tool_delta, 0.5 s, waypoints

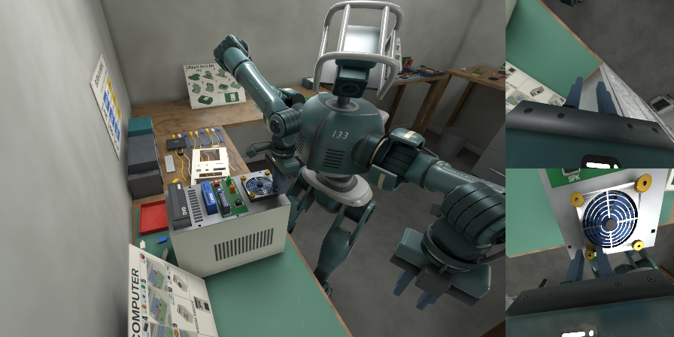R 85 486 551, 0 100 1, -38 -1 93, 23. L 286 433 213, 0 100 0, 78 0 -63, 27. Base. Camera 759, 1 60 80, 100 -2 0

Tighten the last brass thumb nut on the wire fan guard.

R500500500499500379500 L500500500500500499500
